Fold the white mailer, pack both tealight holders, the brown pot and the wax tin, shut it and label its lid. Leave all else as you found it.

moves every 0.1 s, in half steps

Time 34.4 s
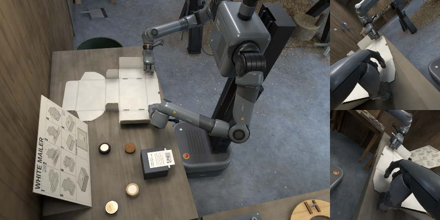C552 R508773538501598481504481402026t517517608i526574609m506544575r487541567e582712604 L517772451496598518519519404025t517483608i526426609m506456575r487460566e606721401

Rt500502500
Rt500503500 Lt501497499
Rt500504499
Rt500505499 Lt501496499
R500496493 L501498509
R501486490t501506499 L500486512t501495499
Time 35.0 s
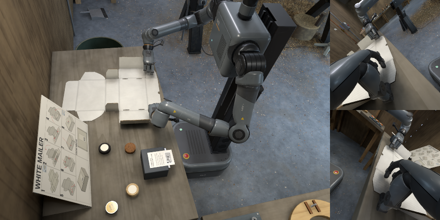C552 R508773538501598481504481402027t517516608i526574609m506544575r487541567e582712604 L517772452496598518519519404027t517484608i526426609m506456575r487460566e606721401

R502474487 L499474514
R504466484t501507498 L500466516503502501500t501493498
R505462478t501508497 L499464522
R504462472t501509497 L498462527t501492497
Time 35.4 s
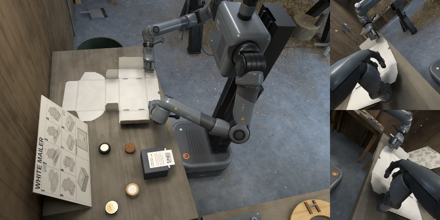C552 R508766537501598481504481402027t517515608i526574609m506544575r487541567e582711605 L517765453496598518518519403028t517485609i526426609m506456575r487460566e606721400

R504464465 L496462535t500491497
R506468456t501509498 L495466543
R506474452 L494474548t500492498
R507484449 L493482551
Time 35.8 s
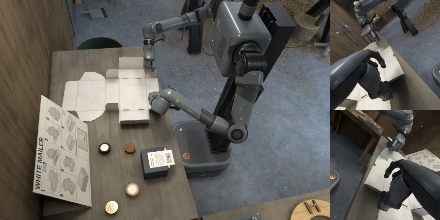C552 R509757529501598481504481402022t517521606i526574609m506544575r487541567e580710605 L516757460496598519518519403022t517480606i526426609m506456575r487460566e603721401

R507494449490500499500 L493492551509500499500t501496500
R506502452480500498500t501501501 L493502551521500504500t501499501
R506510452471500499500t501498502 L494510548528500504500t500502502
R506516452468500498500t500495503 L496516547531498505500t500505503
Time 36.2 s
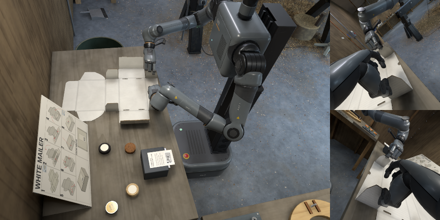C552 R510756519501595469504469405017t518526605i526574609m506544575r487541567e580714601 L515756471495595530517531406018t518475605i526426609m506456575r487460566e602724405

R504518453467500499500t500494503 L496516547532498506500t500505503
R505520457467500499500t499495502 L495520543532500506500t500504502
R506524464471500499500t500496502 L497524537529500506500t500504502
R506530471476500498500t500497501 L497528530525500506500
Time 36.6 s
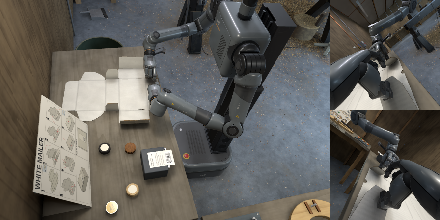C552 R511760509502586448504448414023t518519608i526574609m506544575r487541567e583721594 L514760481491586551516552416023t518481608i526426609m506456575r487460566e604728413

R504534476483500499500t500497501 L498534524516500504500
R502538480 L498538520
R501530486t499499500 L499530514t499501500
R501516495 L500514507
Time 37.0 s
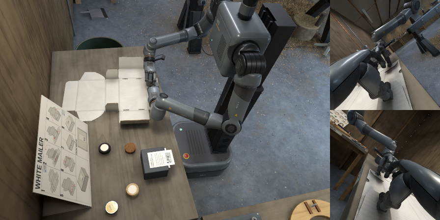C552 R511766505503581442504442419026t518517609i526574609m506544575r487541567e583723589 L513765485489581557515558420025t518482609i526426609m506456575r487460566e603729417

R501498502504500500500t499501499 L501498497495500499500
R496470512514500501500 L498470485486500497500t501499499
R493450535522500501500t501501499 L500450465478500495500
R493450558524500502500 L507450442475500494500
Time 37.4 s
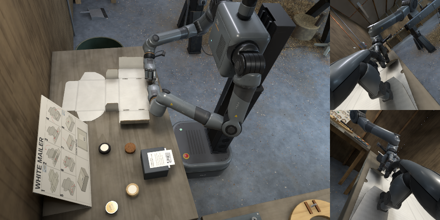C552 R511761508502587451504451413025t517518608i526574609m506544575r487541567e582720594 L514760482491587548516549414025t517482608i526426609m506456575r487460566e603727412

R495466554519500500500 L509468445482500497500
R498486527509500499500 L504486472490500499500
hold
hold
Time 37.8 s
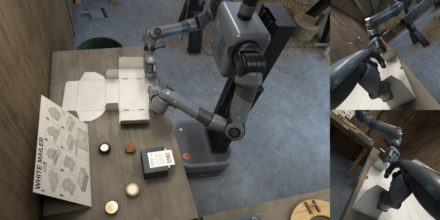C552 R510757516502591459504459409024t517518607i526574609m506544575r487541567e582717599 L515756474492592540517540410024t517482608i526426609m506456575r487460566e604725407

hold
hold
hold
L503500501
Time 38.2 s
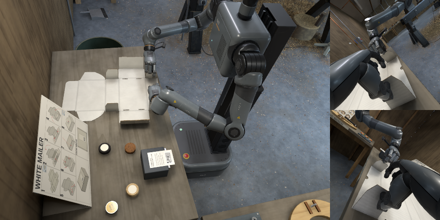C552 R510757516502591459504459409024t517518607i526574609m506544575r487541567e582717599 L515756474492591540517540410024t517482608i526426609m506456575r487460566e604725407

hold
hold
hold
R473466486522506501500t500494503i500506503 L512478500491476496500e539502507
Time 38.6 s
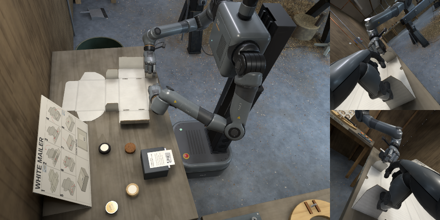C552 R510757516502592461503461408024t517518608i527575609m506544575r487541567e582717599 L515756474492592539519539410024t517482608i526426609m506456575r487460566e604725407

R444438469540512501500t500489510i501511510 L522458501483450491500e572504515
R425452449538514501500t500486514i501515515 L522460510484436493500e581510533
R418488437528512500500t500483512i501514512 L515476521490434495500e575520562
R411504430522508498500t500482506i501513506 L509486530492434495500e570522593
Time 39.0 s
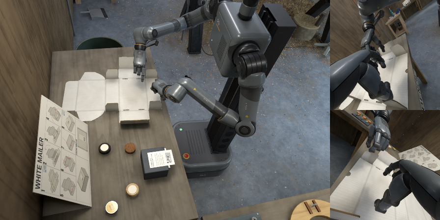C552 R493750505500599486495486401052t517500622i528593625m506544575r487541567e561713594 L519749477484596524560529425024t517482608i526426609m506456575r487460566e619727414

R411510430521508499500t500486501i501509501 L505492535494434494500e567518618
R416522434519508500500i501509499 L506496536494434494500e556510616
R427538441517506501500 L507498538495434496500e541502592
R455568460510504501500 L507504538495434496500e526498573
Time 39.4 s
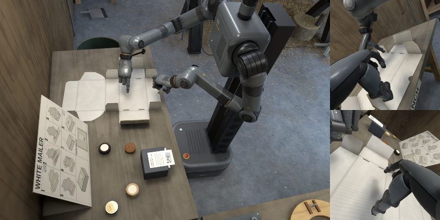C552 R475756493501600499490499401068t517489622i529604624m506544575r487541567e543711576 L520749484480597511589523461024t517482608i526426609m506456575r487460566e631730437

R481590481504502502500 L505512539495436496500e511498561
R496568498 L503532540495440496500e501498548
R501526502 L504554537496448498500e490502527
L502580522497470499500e476510475
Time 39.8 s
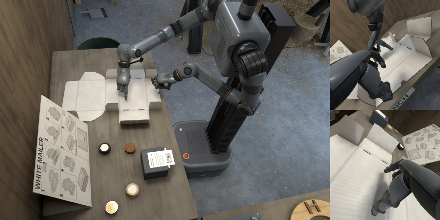C552 R474767492500600500489500401068t517489622i529604624m506544575r487541567e542712571 L521758491480598500598520500024t517482608i526426609m506456575r487460566e632729447

L500592507500490500500e464512437
L498562497e474506450
L500522496e490502480
hold
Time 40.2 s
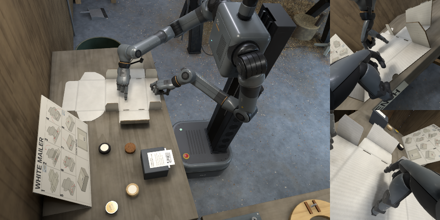C552 R474767491500600500489500401068t517489622i529604624m506544575r487541567e542712571 L521769490480598500598520501024t517482608i526426609m506456575r487460566e626731438

L502500503
hold
hold
R499502498 L499500498
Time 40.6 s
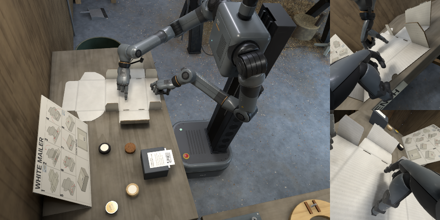C552 R474767492500600500489500401068t517489622i529604624m506544575r487541567e543713571 L521769491480598500598520501024t517482608i526426609m506456575r487460566e626731438

R499500498 L499500498
hold
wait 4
Rt500499500
Rt500498500i500501500
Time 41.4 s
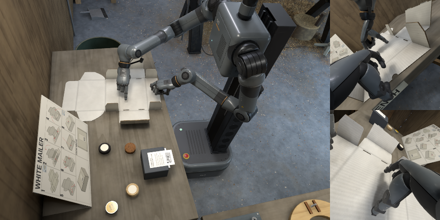C552 R474767492500600500489500401068t517489622i529604624m506544575r487541567e542712571 L521769491480598500598520501024t517482608i526426609m506456575r487460566e626731438

hold
hold
hold
hold
hold
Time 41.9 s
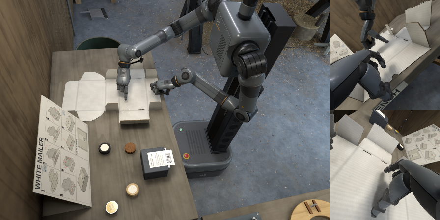C552 R474767492500600500489500401070t517487622i529605624m506544575r487541567e542712571 L521769491480598500598520501024t517482608i526426609m506456575r487460566e626731438

R497516499t500502501i500498501 L497508499e492502491
R496530498 L495516499e485502483
R498536497i500499500 L495518499e484502482
R499532498 L495516499e485502483
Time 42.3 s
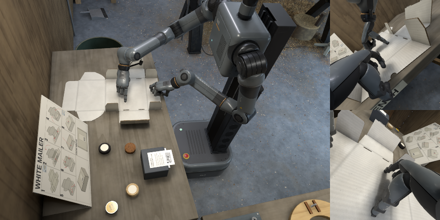C552 R473771491500600499489499401070t517487622i529603624m506544575r487541567e542713569 L520772490480598500598520501024t517482608i526426609m506456575r487460566e624732435

R502528503 Le491502489
hold
hold
Rt500503501
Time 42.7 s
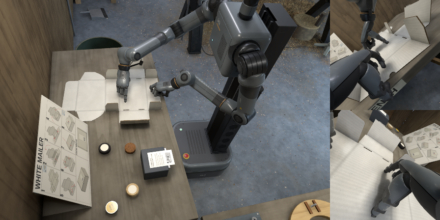C552 R473771491499600499489499401070t517487622i529603624m506544575r487541567e542713569 L520773490480598500598520501024t517482608i526426609m506456575r487460566e623732434

hold
Rt500504501 L495502499
hold
Rt500505502 L493502500
Ri500499500
Ri500498501
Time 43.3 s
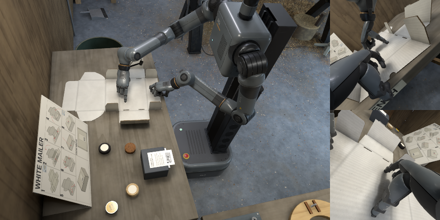C552 R473771491499600499489499401070t517487622i529604624m506544575r487541567e542713569 L520773490480598500598520501024t517482608i526426609m506456575r487460566e622732434

Rt500505502i499496501
R499530503i499495501 L492502498
R499536503t500506502i499494501 L485504498
R503538505 L477504497
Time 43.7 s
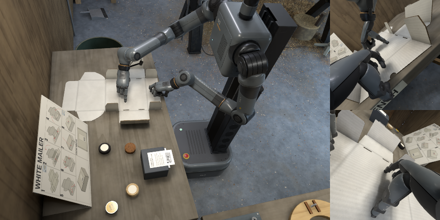C552 R473771491499600498490498401070t517486622i529602624m506544575r487541567e542713568 L519773490480598500598520501024t517482608i526426609m506456575r487460566e621732434

R509538506i499492502 L476504498
R511538507t500509503i499491503 L480502498
Rt501509503i499489503
Ri499488503 L493504497
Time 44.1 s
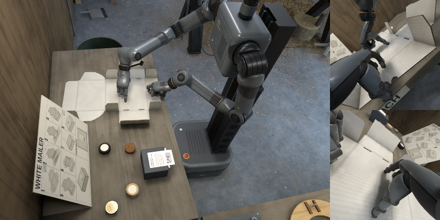C552 R474771491499600498489498401069t515487622i529602625m506544575r487541567e543714569 L516773490480598500598520501024t517482607i526426609m506456575r487460566e619732435

Rt503509503i499488502
Rt503510503i499487502
L492504498
Rt504511504i499486503 L486504497
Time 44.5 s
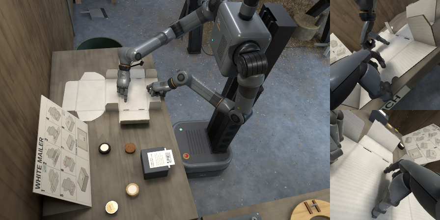C552 R474771491499600498488498401070t515486621i529602624m506544575r487541567e543714569 L516773490480598500598520501024t517482607i526426609m506456575r487460566e619733435

Rt504512504 L486504497t500499500
hold
Rt504513504 Lt500499501
L495504499
Rt505513504
Rt505514504 L492506498
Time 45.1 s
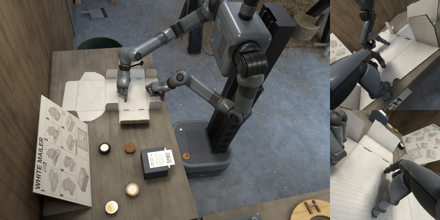C552 R474771491498600498489498401069t515487622i529602625m506544575r487541567e543714569 L514772490480598500598520501024t518481608i526426609m506456575r487460566e618733435

L487506498
L485506498t499499500
Rt506515504
hold
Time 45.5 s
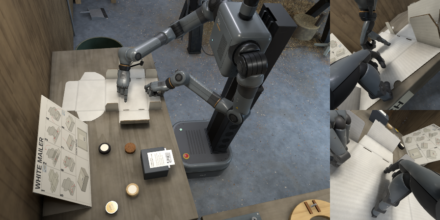C552 R474771491498600498489498401069t516487622i529602625m506544575r487541567e543714569 L513772490480598500598520501024t517481608i526426609m506456575r487460566e617733435

hold
Rt506516504 L492506498e489500490
L486506497t500500501e481500484
L487506498
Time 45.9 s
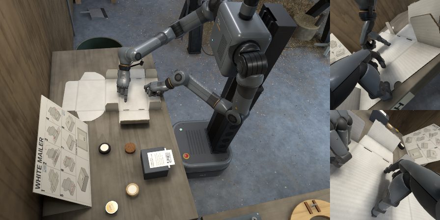C552 R474771491498600499489499401069t516487622i529602625m506544575r487541567e543713569 L512772489480598500598520501023t517481607i526426609m506456575r487460566e615733434

hold
Rt507517504
L495506499t501500500
hold
L489506497
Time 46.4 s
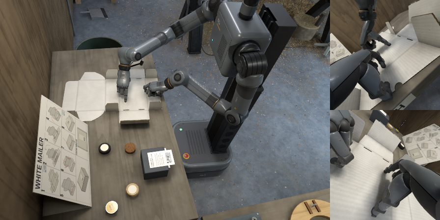C552 R474771491498600499489499401069t516488622i529602625m506544575r487541567e543713569 L511772489480598500598520501024t517481607i526426609m506456575r487460566e614733434

Rt507518505 L485506498
hold
Lt500501501
hold
hold
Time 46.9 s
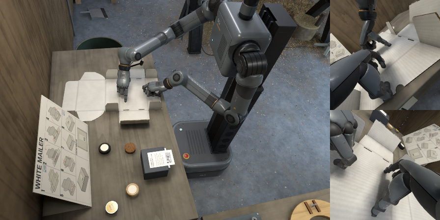C552 R474771491498600499489499401068t517488622i529602625m506544575r487541567e543713569 L510772489480598500598520501024t518481608i526426609m506456575r487460566e613733434

L508498505500498500500
Rt507518504 L521492511
L541494513
Rt507519504 L549502508t500500499
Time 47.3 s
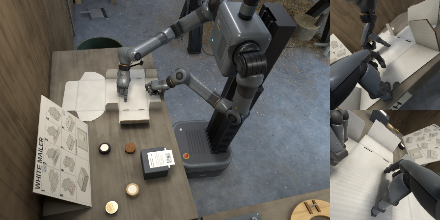C552 R474771491499600499490499401068t517488622i529602625m506544575r487541567e543713569 L513771491480598500598520502025t517482608i526426609m506456575r487460566e617733434

L533512504
L510520501
L497516499
hold
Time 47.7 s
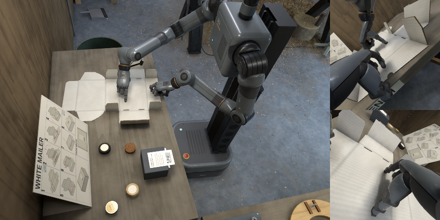C552 R474771491498600499490499401068t517488622i529602625m506544575r487541567e543713569 L520773492480598500598520502024t517482607i526426609m506456575r487460566e621732434

hold
L487506498t500500501
L479506496
Rt507520505 L476506496t500499501
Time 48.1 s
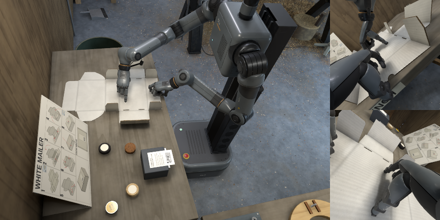C552 R474771491498600499490499401068t517488622i529602625m506544575r487541567e543713569 L518773491480598500598520502024t518482607i526426609m506456575r487460566e620732434

L476506496
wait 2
L489508497
Rt506519504 Lt499498500
hold
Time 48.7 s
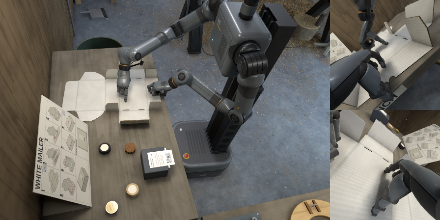C552 R474771491498600499489499401067t517489622i529602625m506544575r487541567e543713569 L517773491481598500598519502025t518483608i526426609m506456575r487460566e618732435

L486502497
Rt507519504 L484494496t499497500e488502496
L481488495
L481484495t499495499
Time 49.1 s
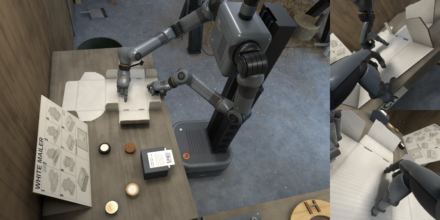C552 R474771491498600499489499401067t517489622i529602625m506544575r487541567e543713569 L516772491481598500598519502028t518485609i526426609m506456575r487460566e617733434

L481480495
Rt507518504 L478478495t499492497
L475476494t499491497
L473474493t499489496
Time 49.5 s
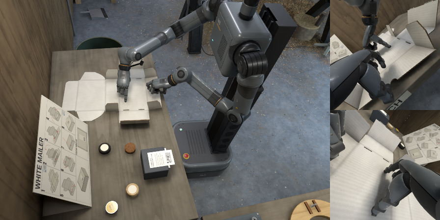C552 R474771491498600499489499401067t517489622i529602625m506544575r487541567e543713569 L515768491481598500598519502029t518487610i526426609m506456575r487460566e616733435

L468474494t499488495e468502489
L463474492499500503500t499487495e455500476
L460474492499500505500t499487495e461500482
L455480492499500510500t499488495e473500490
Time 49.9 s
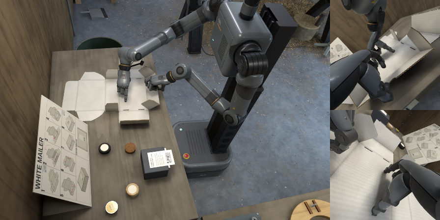C552 R474771491498600499489499401067t516489623i529602625m506544575r487541567e543713569 L512760491479598500598521503025t517482607i526426609m506456575r487460566e610733432

L454488490499500510500t500490497
L454492490499500510500
L454496490501500509500t501496500
Rt508517504 L455500492500500507500t501498501
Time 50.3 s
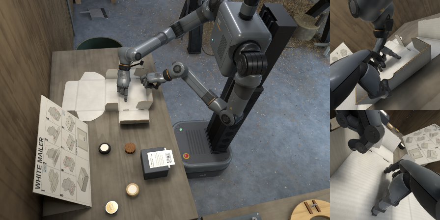C552 R474771491498600499489499401067t517489623i529602625m506544575r487541567e543713569 L504756490472596500596528503017t517475603i526426609m506456575r487460566e606733432

L458504493t501501502
L461508493t500503504
L472510496t500505505
Lt500505505
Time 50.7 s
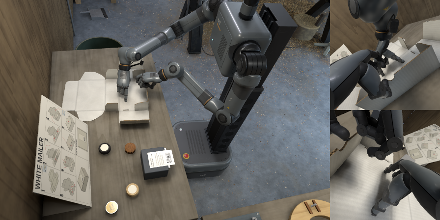C552 R474771491498600499490499401067t517489623i529602625m506544575r487541567e543713569 L498755489470595499595530502018t517476604i526426609m506456575r487460566e602733432

Lt500506505
Lt500506505
L493516497t500506505
R502536503t508516504 L509518499500500496500t500506505
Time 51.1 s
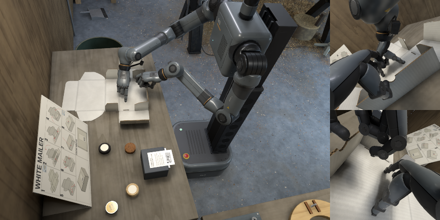C552 R474771491498600499490499401067t517489623i529602625m506544575r487541567e543713569 L498754489470595500595530502020t517478606i526426609m506456575r487460566e602733433

R499532503 L526518501500500493500t500507505
R499530503 L539522502t500508505
R499530503t506516504 L540526504
L542524503t500505503e534498487
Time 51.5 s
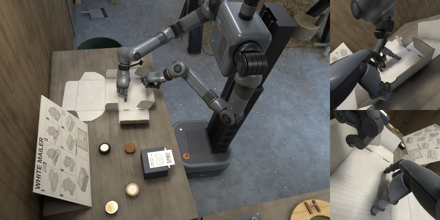C552 R473771491499600499490499400066t519489623i529601625m506544575r487541567e542713568 L507756490473596500596527502027t518484609i526426609m506456575r487460566e609733432

L542512503
Rt505515503 L540472504499500498500t500499499
Rt504515503 L535440504500500496500t500496497
Rt503514503 L518454503t500495497
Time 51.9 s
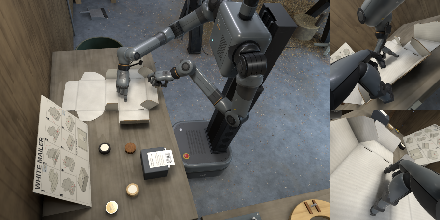C552 R473771491499600499491499400067t519489623i529601625m506544575r487541567e542713568 L516751491474597499597526502028t518485610i526426609m506456575r487460566e614733431

L503484501
hold
Rt502515503
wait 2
Rt501515504 L494504501
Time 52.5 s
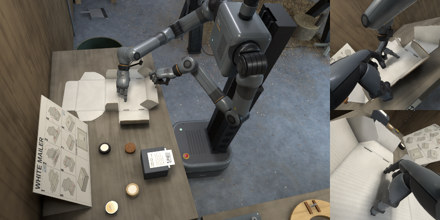C552 R473771491499600499490499400067t519489622i529601625m506544575r487541567e542713568 L517748491475597499597525502024t518482608i526426609m506456575r487460566e615733432

hold
hold
Rt501515503
hold
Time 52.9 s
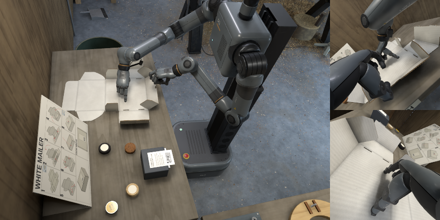C552 R473771491499600499490499401066t518489623i529601625m506544575r487541567e542713568 L517748492475597499597525502024t518482608i526426609m506456575r487460566e614733432

hold
Rt501515503 Lt500500501i500499502
Lt499504507i500493510m500499511r500501505
Rt501515503 Lt499515514i501481515m500490531r500497526
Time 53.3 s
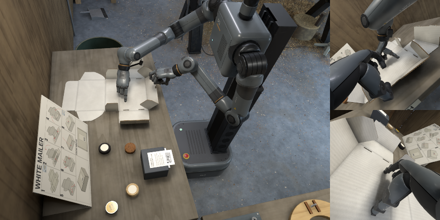C552 R473771491499600499490499401067t518489622i529601625m506544575r487541567e542713568 L517748492475597499597526502029t517484612i527421616m506456581r487461569e614733432

Rt500514503 Lt499526513i502475512m500462546r498471550
Rt500513503 Lt500525507i502480505m500440537r496443549
Rt500512503 Lt501516501m500447518r495442528
Li501495499m500474502r497465507
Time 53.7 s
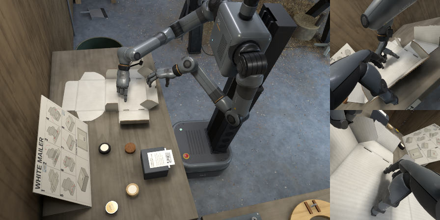C552 R473771491499600499490499401067t517488622i528600625m506544575r487541567e542713568 L517748492475597499597525502096t517510622i529397624m506398625r483406623e614733432

Rt500512503 Lt500503499m500490499r498483498
Ri499488502 Lr499490498
Rt500511503 L492500491501506497500t500492501i499507501m500503500r500499498
Rt499511503 L485488460501528497500t500485502i499513501m500511500r501508499
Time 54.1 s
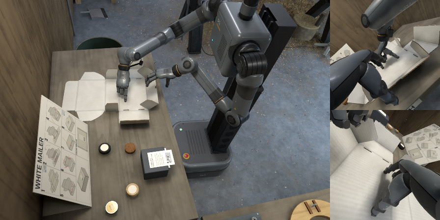C552 R473771491499600498490498401067t517488622i528600625m506544575r487541567e542713568 L517748490475597501597525498093t517508623i529399625m506396625r482397621e614733431

L478472429499550498500t500483502i499514501m500512500r501511500e487470386
L474464415500560500500t500486501i499512500m500512500r501512500e479450356
L474462415502562499500t500488500i499511500m500512500r501512500
L474464418502562499500t500488500i499511500m500512500r501512500
